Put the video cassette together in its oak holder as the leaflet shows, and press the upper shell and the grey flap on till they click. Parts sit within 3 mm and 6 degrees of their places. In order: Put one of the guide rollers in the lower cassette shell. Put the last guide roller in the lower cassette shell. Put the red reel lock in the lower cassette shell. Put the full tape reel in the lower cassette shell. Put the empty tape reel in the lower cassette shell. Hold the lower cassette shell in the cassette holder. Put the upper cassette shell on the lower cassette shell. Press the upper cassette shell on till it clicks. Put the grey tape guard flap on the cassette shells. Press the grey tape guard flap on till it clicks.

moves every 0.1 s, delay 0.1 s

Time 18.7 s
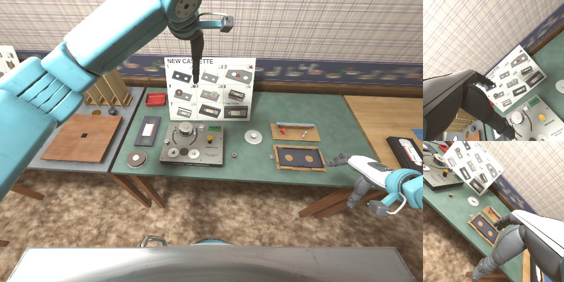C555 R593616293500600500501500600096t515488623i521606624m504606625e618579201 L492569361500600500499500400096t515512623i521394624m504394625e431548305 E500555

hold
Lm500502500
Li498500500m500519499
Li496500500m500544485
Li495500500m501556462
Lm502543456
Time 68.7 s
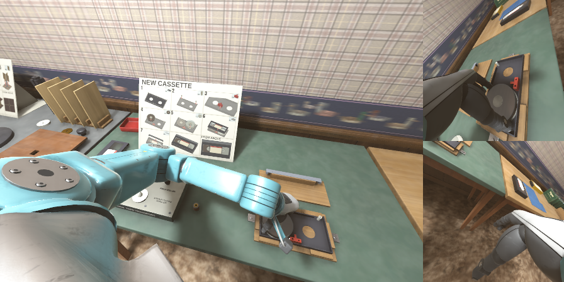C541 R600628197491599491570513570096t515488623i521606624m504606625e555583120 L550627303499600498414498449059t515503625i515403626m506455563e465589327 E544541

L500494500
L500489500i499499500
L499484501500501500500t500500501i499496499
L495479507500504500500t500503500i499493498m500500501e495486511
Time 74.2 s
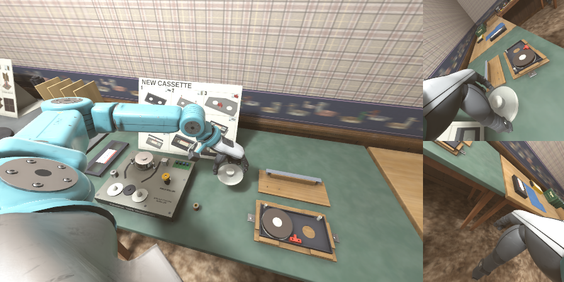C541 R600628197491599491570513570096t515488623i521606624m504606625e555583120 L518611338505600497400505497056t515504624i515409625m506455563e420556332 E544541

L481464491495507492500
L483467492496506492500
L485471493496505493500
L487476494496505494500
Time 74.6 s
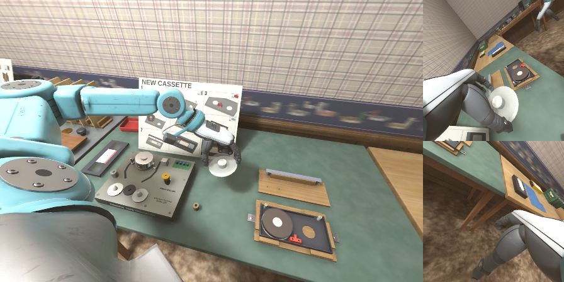C541 R600628197491599491570513570096t515488623i521606624m504606625e555583120 L510595334517598489402517506056t515504624i515409625m506455563e409545327 E544541

L492485496
hold
hold
hold
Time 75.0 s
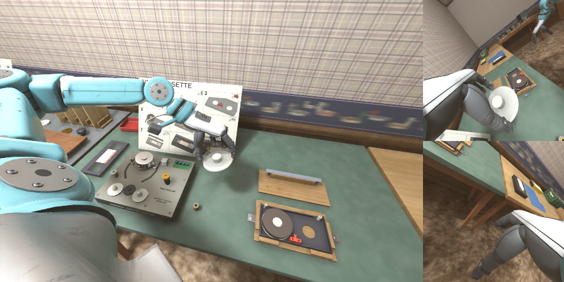C541 R600628197491599491570513570096t515488623i521606624m504606625e555583120 L507588332521597485403523509056t515504624i515409625m506455563e405539323 E544541

hold
hold
L500501500
hold
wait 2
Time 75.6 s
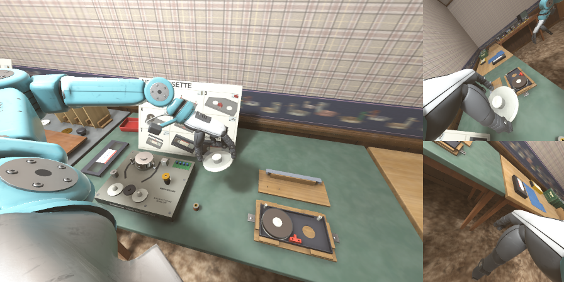C541 R600628197491599491570513570096t515488623i521606624m504606625e555583120 L507589332521597485403523509056t515504624i515409625m506455563e406540323 E544541

R500503500 L500503500
R501510500500500501500e497513504 L500510500e501506501
R501520500499500502500e497522506 L500519501499500500500e502512501
R501529501498500502500e500524506 L501525501e502514502
R501533501497500502500e503521505 L501526501e502512502
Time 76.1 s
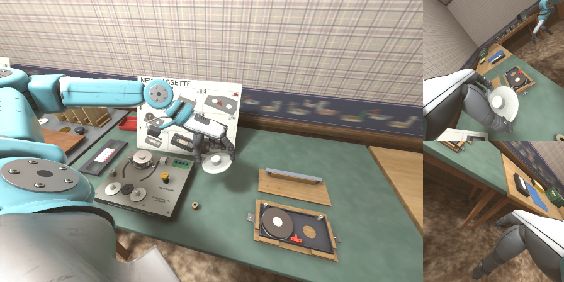C541 R599629196489599490570515570096t515488623i521606624m504606625e553584121 L506590331521597484403523509056t515504624i515409625m506455563e405539323 E544541

R500531500498500502500e503519504 L500524499e502511501
R500527500498500502500e503518503 L499520499e501510500
R500520500e503516502 L499514500e501508499
R500510500499500501500e503510501 Le500504498
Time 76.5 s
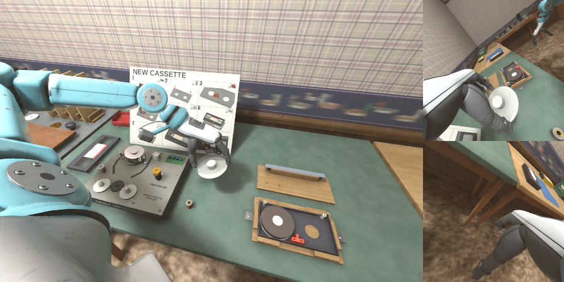C541 R596633193486598487569519570096t515488623i521606624m504606625e550583119 L502591327521596484403523509056t515504624i515409625m506455563e402534320 E544541

L500501499501500499500
hold
L499501500500500500500
L500501501
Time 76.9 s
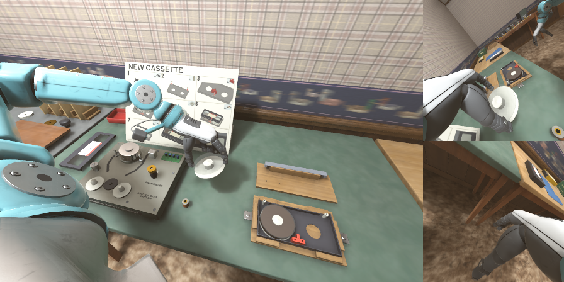C541 R594631191485598486569520570096t515488623i521606624m504606625e550582118 L501588326522596485403524509056t515504624i515409625m506455563e401531318 E544541

hold
L504501498500502500500
R500500500 L512503494501506500500
L521505490502510501500
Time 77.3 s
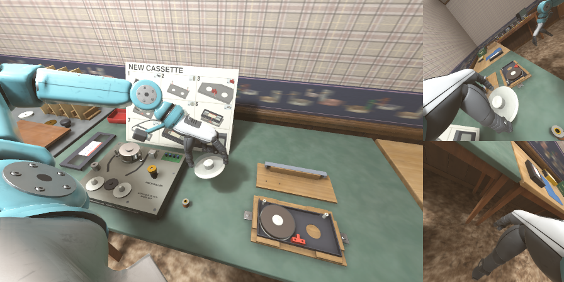C541 R595632191485598486569520570096t515488623i521606624m504606625e550582118 L501588326521596485403523510056t515504624i515409625m506455563e401532318 E544541

L529506486503513501500t501491501i499508500
L535507484503515501500
L540508481504516501500
L544508479505517501500e558551522
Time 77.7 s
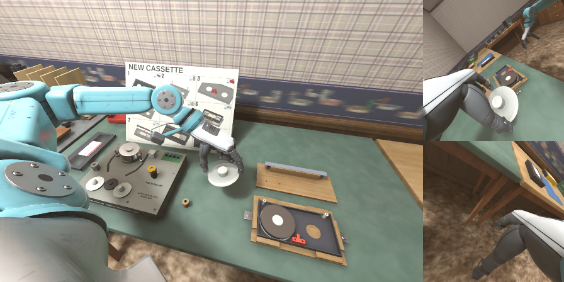C541 R595631191485598486569520570096t515488623i521606624m504606625e550582118 L512591320518597485406521528056t516504624i514409625m506455563e411550327 E544541

L547507477506518502500e567539520
L549506477506518503500e572529516
L550505476506517504500e575520510
L550504474507517504500e575512504
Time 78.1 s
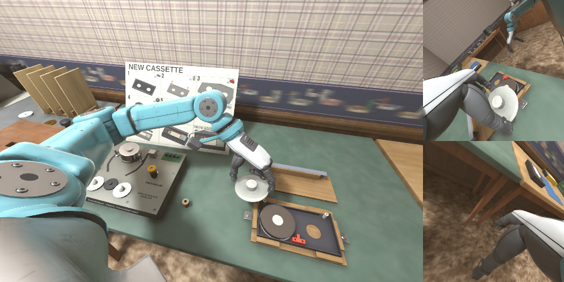C541 R594631191485598486569520570096t515488623i521606624m504606625e550582118 L531594311511599489416515552056t516503624i514409625m506455563e438567335 E544541

L550504473507517504500e574505498
L548506474505516504500
L544507475504515504500
L538509477503514504500t499491501i502508501
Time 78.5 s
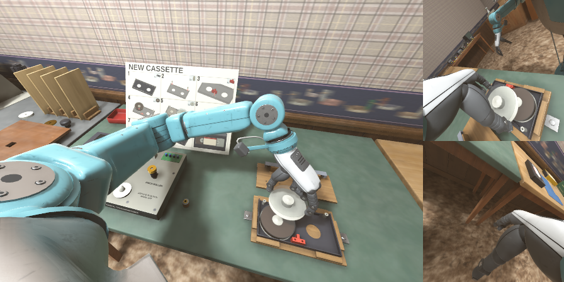C541 R594632191485598486569520570096t515488623i521606624m504606625e550582118 L551596301502600496431505572056t516503624i514409625m506455563e469570335 E544541

L533511481503512503500
L525515485502509502500
L516518490501505502500
L508517495500503501500
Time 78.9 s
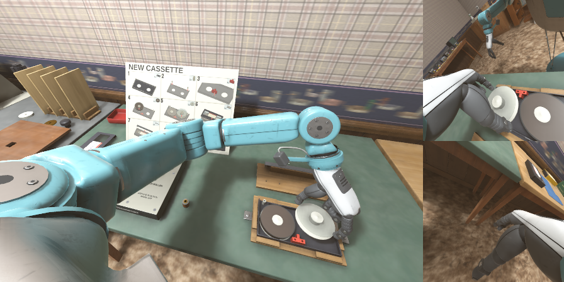C541 R594632191485598486569520570096t515488623i521606624m504606625e550582118 L565601292496600500445498583056t515503624i516408625m506455563e489570328 E544541

L503509498500501500500
hold
L500500500
hold
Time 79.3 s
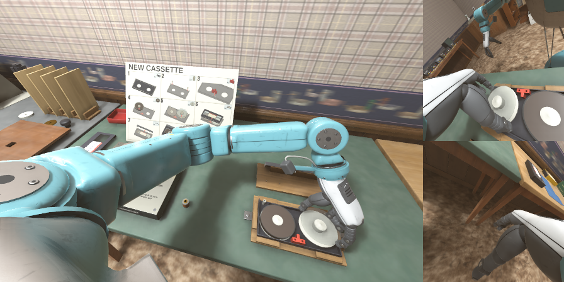C541 R595632191485598486569520570096t515488623i521606624m504606625e550582118 L567605291495600500447497585056t515503624i516408625m506455563e491571326 E544541

hold
hold
hold
L500499500
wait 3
L500503500
L500506500t501491502i499509501
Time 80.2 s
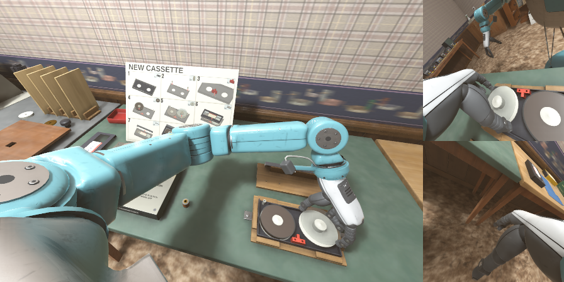C541 R595632191485598486569520570096t515488623i521606624m504606625e550582118 L567605291495600500447497585056t515503624i516408625m506455563e491571326 E544541

L500507500
L500507500
L500507500
L500506500
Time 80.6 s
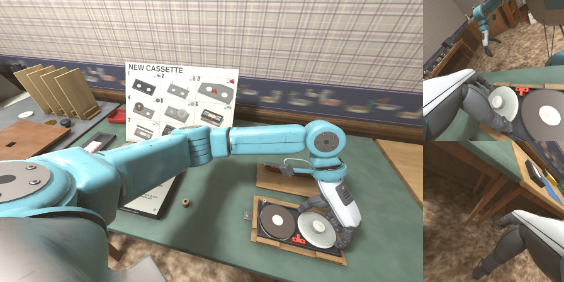C541 R595632191485598486569520570096t515488623i521606624m504606625e550582118 L567607291495600500447497585056t515503625i514408625m506455563e491572325 E544541

L500505500501500499500
L500504500
L500504500500500500500
L500503500
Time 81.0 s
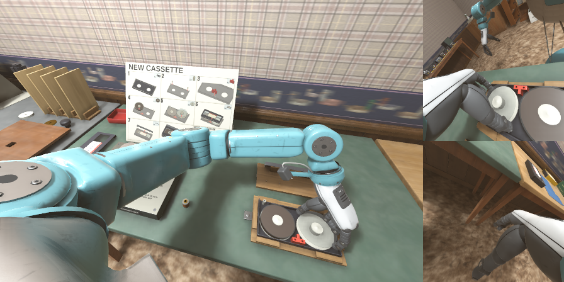C541 R595632191485598486569520570096t515488623i521606624m504606625e550582118 L567610291496600501447497585056t516503625i514408625m506455563e490573325 E544541

hold
hold
hold
hold
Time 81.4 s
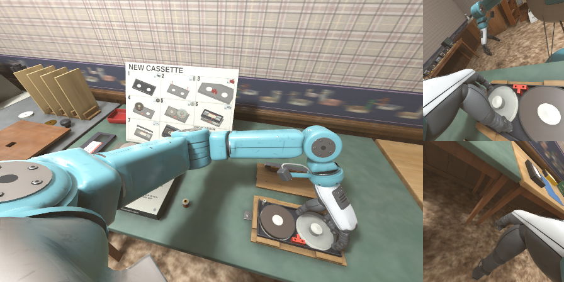C541 R595632191485598486569520570096t515488623i521606624m504606625e550582118 L567611291496600501447497585056t516503625i514408625m506455563e490574325 E544541

Lt499491501i501509501
hold
hold
hold
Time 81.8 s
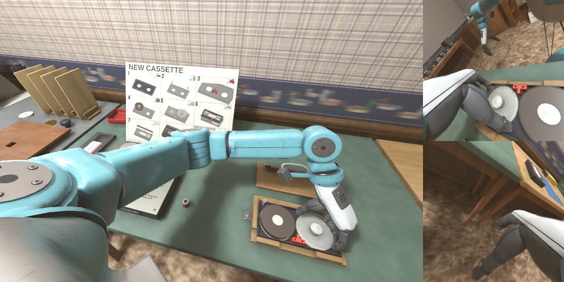C541 R595632191485598486569520570096t515488623i521606624m504606625e550582118 L567611291496600501447497585056t515503625i515408625m506455563e490574325 E544541

hold
hold
Lt500495501i500505501
Lt500499500i500501500
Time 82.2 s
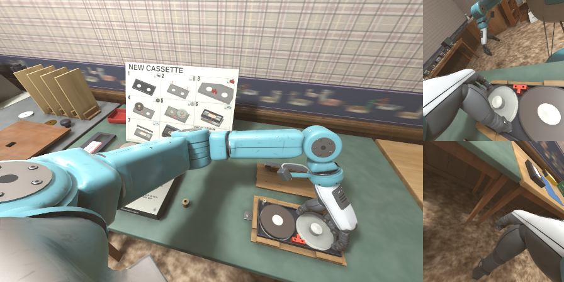C541 R595632191485598486569520570096t515488623i521606624m504606625e550582118 L567611291496600501447497585056t515503625i515408626m506455563e490574325 E544541

Lt500501500i500499500
Lt500501500i500499500
Lt500502500i500498500
Lt500502500i500498500
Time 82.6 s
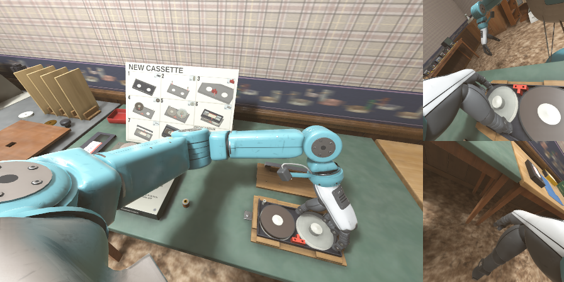C541 R595632191485598486569520570096t515488623i521606624m504606625e550582118 L567611291496600501447497585059t515505624i515406625m506455563e490574325 E544541

Lt500503500i500497500
Lm500500501
Li500497500
L500500501
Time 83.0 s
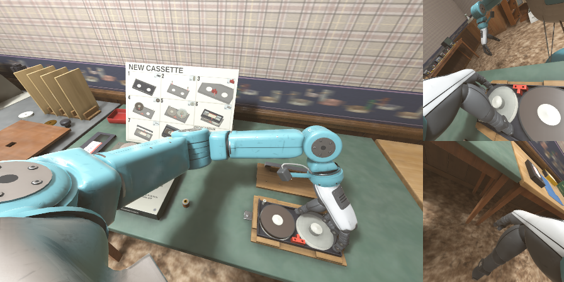C541 R595632191485598486569520570096t515488623i521606624m504606625e550582118 L567611291496600501447497585062t515507625i515404626m506455563e490574325 E544541

hold
L500500501t499502499
Li500498499
L500500501t499503499
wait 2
L500498500t498504499i499498500
L500494500
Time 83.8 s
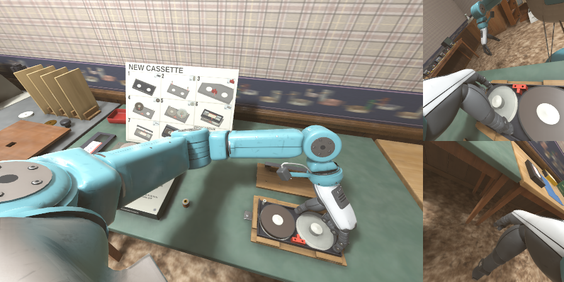C541 R595632191485598486569520570096t515488623i521606624m504606625e550582118 L567611291496600501447497585063t516507624i515403625m506455564e490574325 E544541

L501488500t498504498
L500484500t499502499i499496499m500500501
L496480504500496500500t501502499i501494498m500501505
L490477510501492500500t501501500i501495499m500501507
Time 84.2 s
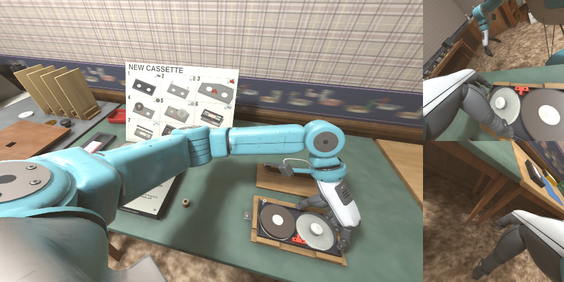C541 R595632191485598486569520570096t515488623i521606624m504606625e550582118 L567607291496600501447497585067t514510623i514401625m506455564e491572326 E544541

L484475516501487500500m500501507e479488516
L480475521501483501500m500500506
L477476525501481501500
L475476527501479500500
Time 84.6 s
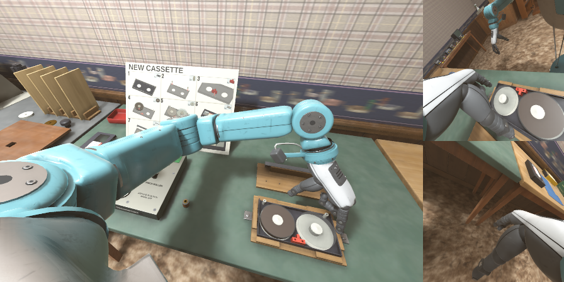C541 R595632191485598486569520570096t515488623i521606624m504606625e550582118 L561596298495600501433496574070t515511623i515395624m506457572e483567332 E544541

L472476527501478500500
L471477528501477500500
L470477529501476501500
L468476530501475501500
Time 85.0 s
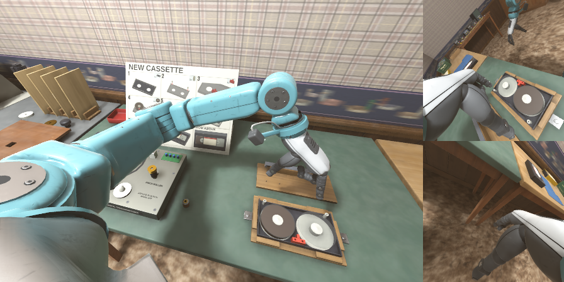C541 R595632191485598486569520570096t515488623i521606624m504606625e550582118 L550586309495600502413495549071t515512623i515395624m506457574e468563338 E544541

L466476530502474500500
L465476531502473500500
L462475532501472500500
L460475532501471500500e458478498
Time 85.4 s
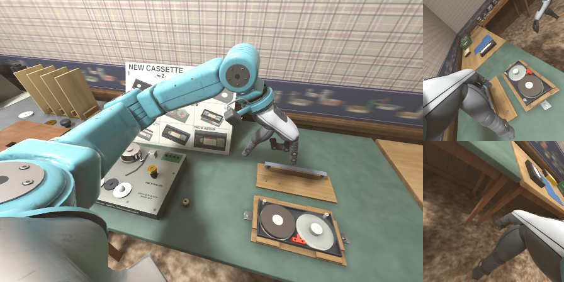C541 R595632191485598486569520570096t515488623i521606624m504606625e550582118 L536576322495600502401494513071t515512623i515395624m506456574e451557340 E544541

L457475531502470500500
L455475531502470500500
L453476529501470500500
L451477527501470500500
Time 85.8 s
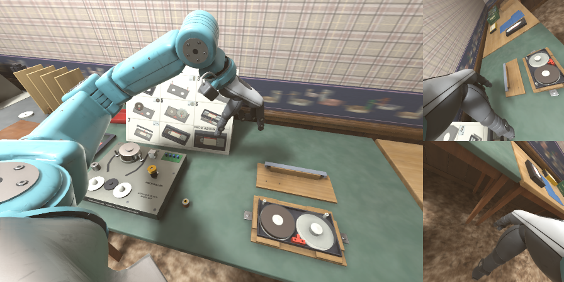C541 R594632191485598486569520570096t515488623i521606624m504606625e550582118 L518566336495600502405496470070t515512623i515395624m506456574e433548338 E544541

L449479524501470500500
L447481522501470500500
L445484520501470500500
L443488517501470499500
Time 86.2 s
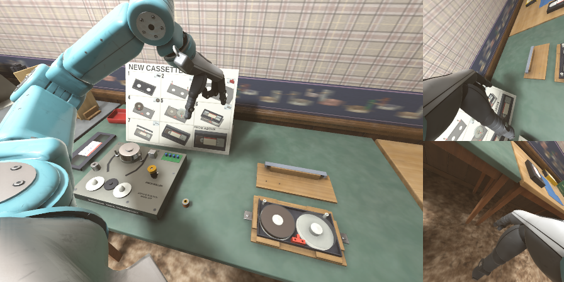C541 R594632191485598486569520570096t515488623i521606624m504606625e550582118 L497557346495600501427497432070t515512623i515395624m506456574e417542331 E544541

L442493514501470499500
L442497512500471499500
L443503511500471500500e467487461
L443508509500471500500e471490460
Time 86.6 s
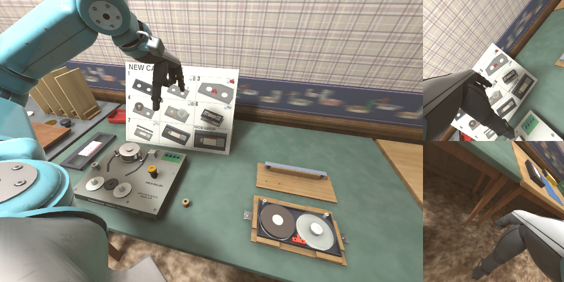C541 R595632191485598486569520570096t515488623i521606624m504606625e550582118 L473553353497600500462499407070t515512623i515395624m506456574e399535317 E544541

L443513508500470500500
L443517508500470500500
L445521509501470500500
L447524509501470500500
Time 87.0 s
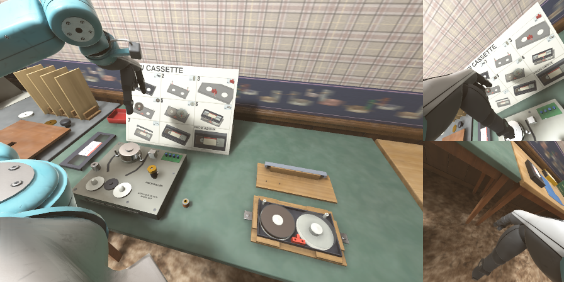C541 R594631191485598486569520570096t515488623i521606624m504606625e550582118 L449558357498600498505498400070t515512623i515395624m506456574e388530300 E544541

L448527508500470500500
L449529508500470500500e495498484
L449532508501470500500
L450534509501470500500
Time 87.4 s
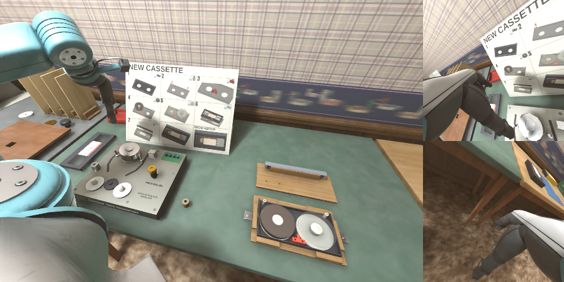C541 R594631191485598486569520570096t515488623i521606624m504606625e550582118 L427569360500600498547498412070t515512623i515395624m506456574e385527289 E544541

L451536509501470500500
L453538509500470500500
L457538508500472500500
L461537508500475500500
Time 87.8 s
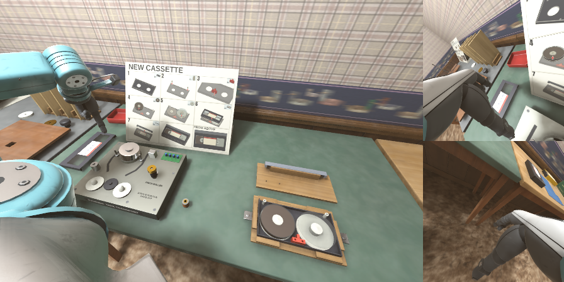C541 R594631191485598486569520570096t515488623i521606624m504606625e550582118 L406584364501600499580498440070t515512623i515395624m506456574e384527289 E544541

L467534507501479501500
L474532505500483501500e503510514
L482528503500488500500
L489523503500492500500
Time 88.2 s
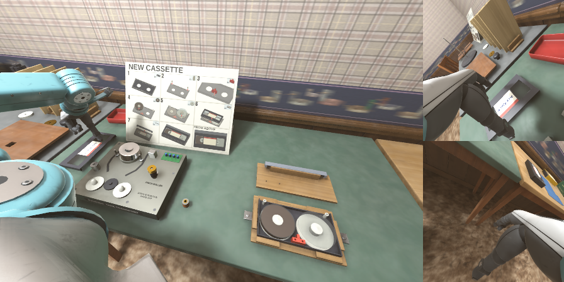C541 R594631191485598486569520570096t515488623i521606624m504606625e550582118 L393597367501600500594499466070t515512623i515395624m506456574e386530294 E544541

L495513502
hold
L500500500
hold
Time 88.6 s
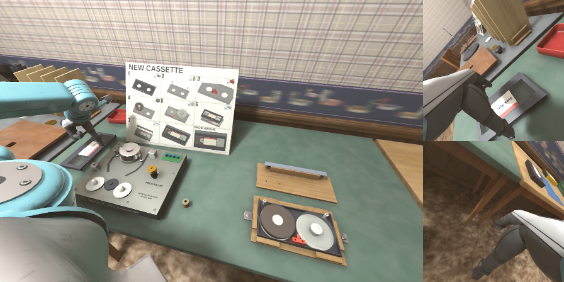C541 R595632191485598486569520570096t515488623i521606624m504606625e550582118 L388605368502600499597498476070t515512623i515395624m506456574e387532297 E544541

hold
Lm500500501
Li502500500m500499512
Li504499500m499490532
Lt500501500i505499500m498462547
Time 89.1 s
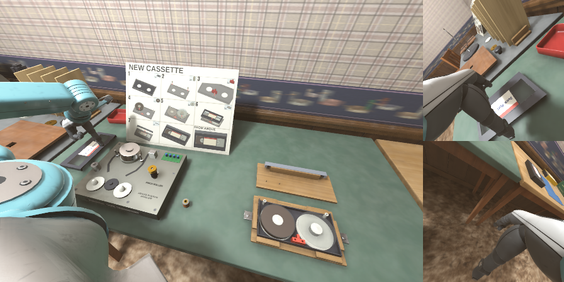C541 R595632191485598486569520570096t515488623i521606624m504606625e550582118 L389605368501600499597498475070t515512623i516396625m506457581e387532297 E544541

Li504497499m498441538
Lm499454520
Lm500472503
Lm500487500
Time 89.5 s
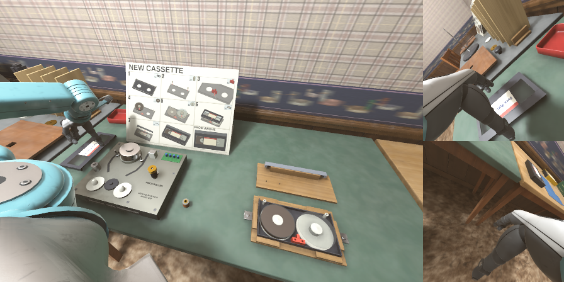C541 R595632191485598486569520570096t515488623i521606624m504606625e550582118 L389605368501600499597498475096t515513623i521398625m504403626e387532297 E544541

hold
L499502499t501499500i500497499m500497500
L498506499
L498510499
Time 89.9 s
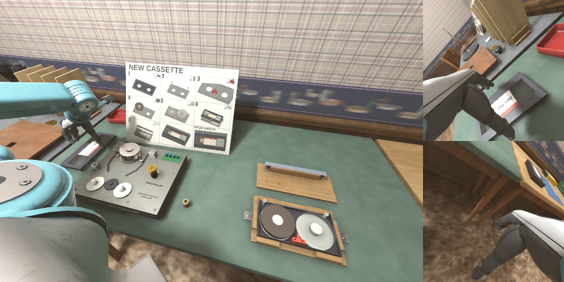C541 R595632191485598486569520570096t515488623i521606624m504606625e550582118 L388606368501600499597498475096t515512623i521398625m504394626e387532297 E544541

L498511499
L498511499
L499510499
L500509499
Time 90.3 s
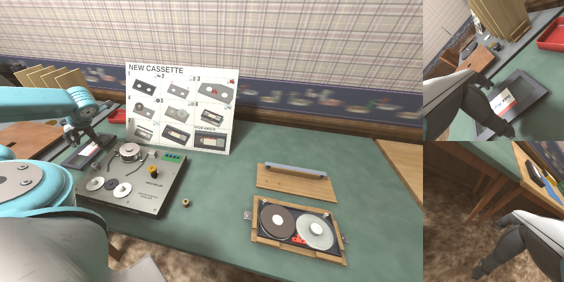C541 R595632191485598486569520570096t515488623i521606624m504606625e550582118 L388610367502600500597498475096t515511623i521397625m504395625e387533298 E544541

L500507500
L500505500
hold
hold
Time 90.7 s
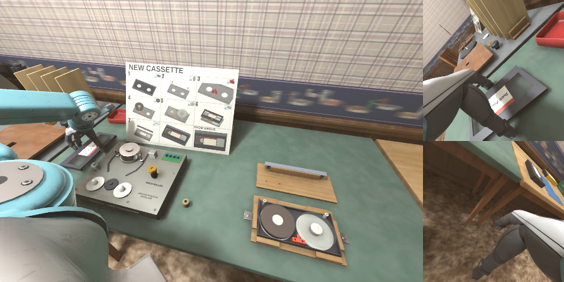C541 R595632191485598486569520570096t515488623i521606624m504606625e550582118 L388613367502600499597498475096t515511623i521397625m504395625e388533299 E544541

Lt500492502i500502501m500502500
Lt500490502i500507501m500508500
Li500511500m500512500
Lt500494500i500503500
Lt500501500i500496499m500505500
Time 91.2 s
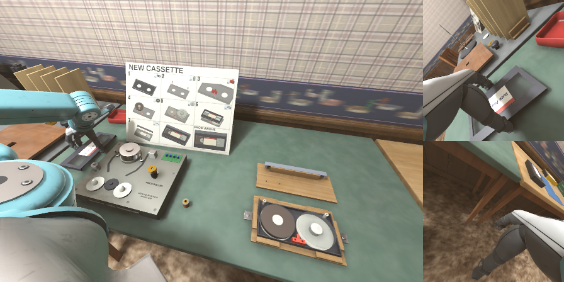C541 R595632191485598486569520570096t515488623i521606624m504606625e550582118 L388613367501600499597498475085t516503625i521404626m504402625e388533299 E544541

Lt500497501i501500500m500499500
Lt499493501i500505500m500501500
Lt499490501i500507501
L500499500t500492501i500504501m500503500
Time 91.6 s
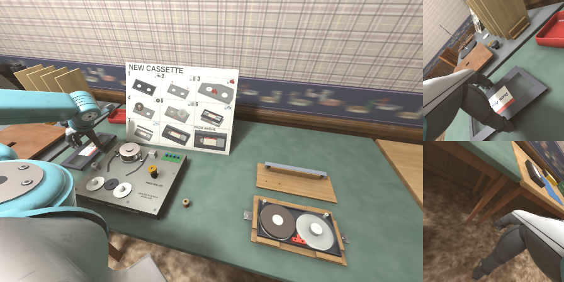C541 R595632191485598486569520570096t515488623i521606624m504606625e550582118 L388613367502600499597498475084t516503625i521404626m504404625e388533299 E544541

L500497500i500505501m500504500
L500493500
L500488500
L500485500
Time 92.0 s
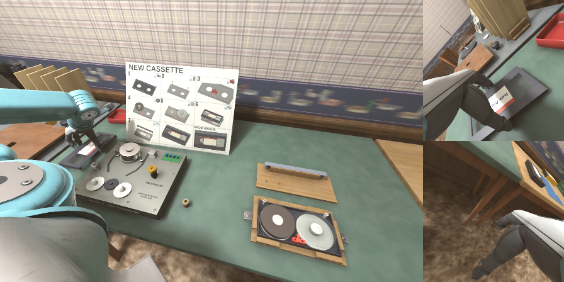C541 R595632191485598486569520570096t515488623i521606624m504606625e550582118 L388612367501600500597498475083t515502625i521405626m504404625e387533299 E544541

L500489500
hold
hold
hold
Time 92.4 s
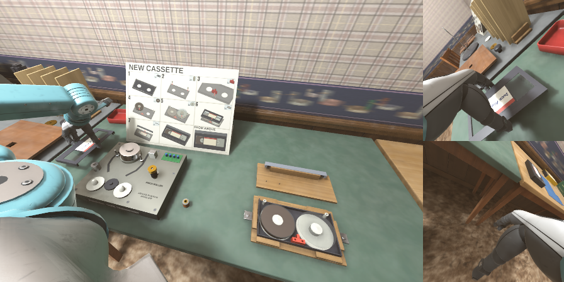C541 R595632191485598486569520570096t515488623i521606624m504606625e550582118 L388608367501600499597498475083t515503625i521405626m504404625e387532297 E544541

L499487502501501500500
L497474506501502500500
L492465511502506499500e496498490
L488462516503509499500
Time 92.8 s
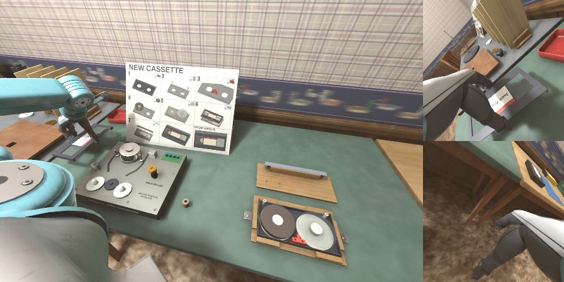C541 R595632191485598486569520570096t515488623i521606624m504606625e550582118 L387601369502600500596499473083t515503625i521405626m504404625e386531296 E544541

L486461520503512499500
L485461522503513500500
L485461523504513500500
L485461523504513499500
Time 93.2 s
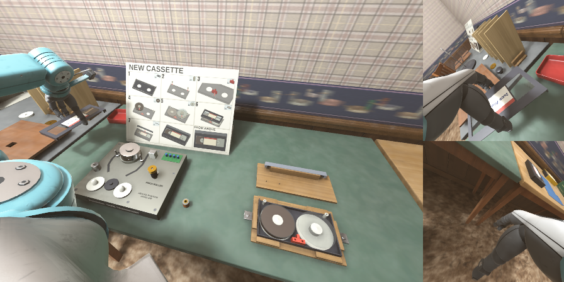C541 R595632191485598486569520570096t515488623i521606624m504606625e550582118 L382586376503600504591499459083t515503625i521405626m504404625e385530293 E544541

L486464521504512499500
L487468519504511500500
L489472516503509501500
L490477514503508501500
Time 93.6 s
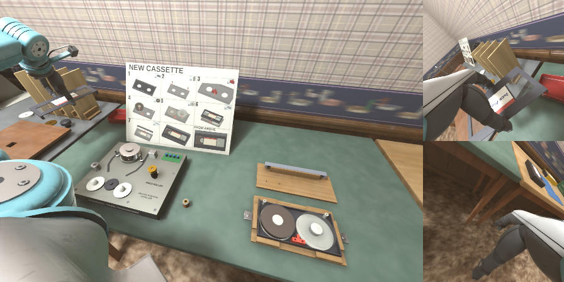C541 R595632191485598486569520570096t515488623i521606624m504606625e550582118 L375570386506599509582501442083t515503625i521405626m504404625e386529294 E544541

L494487508502505500500
L498495503
hold
hold
